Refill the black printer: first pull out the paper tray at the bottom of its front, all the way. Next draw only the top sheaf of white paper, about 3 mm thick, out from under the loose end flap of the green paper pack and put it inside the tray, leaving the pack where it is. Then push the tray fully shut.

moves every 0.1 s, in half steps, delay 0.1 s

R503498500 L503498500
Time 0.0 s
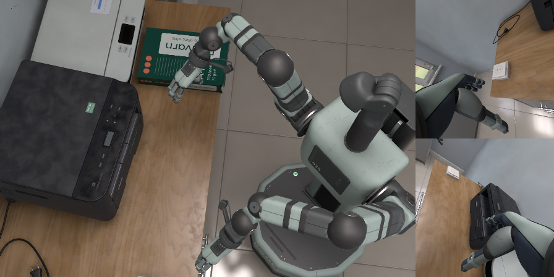C566 R489862447500600499421499438081t513490603i518589604m503590605r489590602e547790425 L507889327501600500578499562080t513510603i518411604m503411605r489410602e586811326

R503496500 L503496500
R503488500e497490500 L503488500e497490500
R504476499e499476499 L503476500e499478499
R504464499e497466500 L504464499e499466499
R503456500e499460499 L504456499e500460500
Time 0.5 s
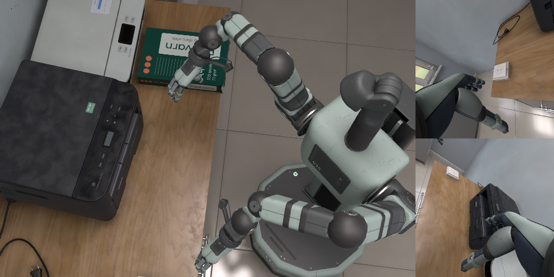C566 R489859447500600499421500438081t513490603i518589604m503590605r489590602e547787425 L506886327501600500579499562080t513510603i518411604m503411605r489410602e586808327

R503446500e503456500 L503448500e501456501
R503444500e503456500 L503446500e500456503
R503450500e500458500 L503450500e499458501
R503456500e497458500 L503456500e499460501
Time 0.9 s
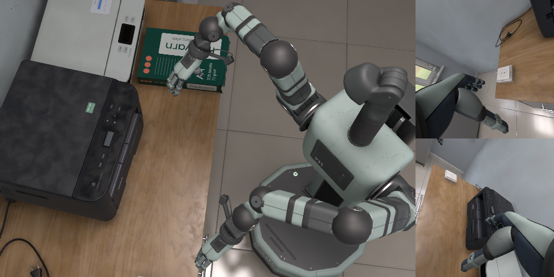C566 R489849447500600499421499438081t513490603i518589604m503590605r489590602e548778425 L507876327501600500578499562080t513510603i518411604m503411605r489410602e586799327

R503458500e497458500 L503458500e497460500
R503456500e499458499 L503456500e499458501
R504458499e499458499 L503458500e497460500
R504456499e499458499 L504456499e497460500
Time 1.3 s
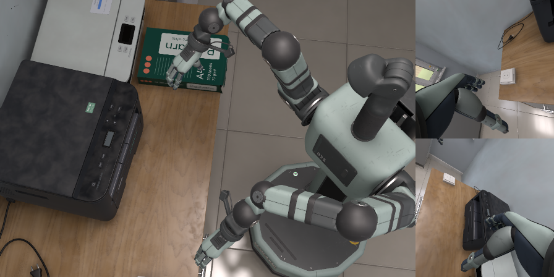C566 R489841447500600499421499438081t513490603i518589604m503590605r489590602e548769425 L507868327501600500579499562080t513510603i518411604m503411605r489410602e586790327

R503458500e496458499 L504458499e497460500
R503456500e496458499 L503458500e497460500
R503456500e497458500 L503458500e497460500
R503456500e497458500 L503456500e499460501
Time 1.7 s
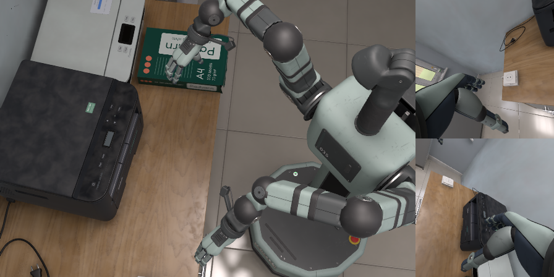C566 R489831447500600499421499438081t513490603i518589604m503590605r489590602e548760425 L507858327501600500578499562080t513510603i518411604m503411605r489410602e586781327

R504456499e499458499 L504454499e499458501
R506454500e499458499 L504454499e499458501
R506456500e497458500 L503456500e497460500
R503456500e497458500 L503456500e497460500
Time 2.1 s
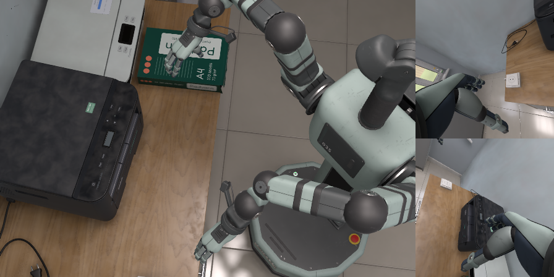C566 R489822447500600499421499438081t513490603i518589604m503590605r489590602e548751425 L507849327501600500578499562080t513510603i518411604m503411605r489410602e586772327

R503458500e497458500 L503458500e497460500
R503462500e494460500 L503462500e496462499
R504472499e490464498 L504472499e493468498
R503484500e493478498 L504484499e496480499
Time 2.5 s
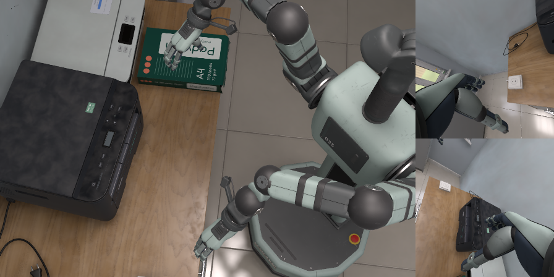C566 R489813447500600499421499438081t513490603i518589604m503590605r489590602e548742425 L506840327501600500578499562080t513510603i518411604m503411605r489410602e586763327

Re496494499
R504496499
R504496499
L503496500
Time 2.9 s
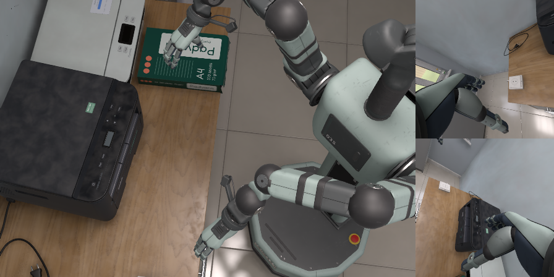C566 R489812447500600499421499438081t513490603i518589604m503590605r489590602e547739425 L507839327501600500579499562080t513510603i518411604m503411605r489410602e585760326

hold
Rt502501501i500502499
Rt519511502i502511495m500507499r500502499
Rt542540495i506523486m501520495r498512496
Rt545566479i509528479m501531487r495522488
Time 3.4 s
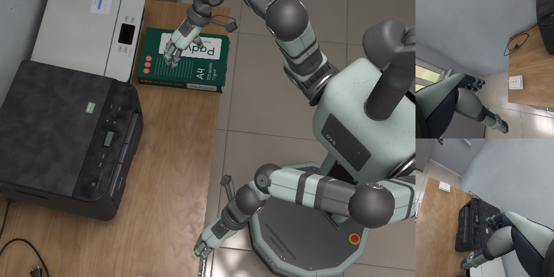C566 R489811447500600499421499438081t517492604i518591604m503591605r489590602e547739425 L506838327501600500578499562080t513510603i518411604m503411605r489410602e586760327

Rt527568470i509523479m501533479r493526483
Rt506547475m501522482r493523481
Rt496524486i503508490m501511489
Rt497510493
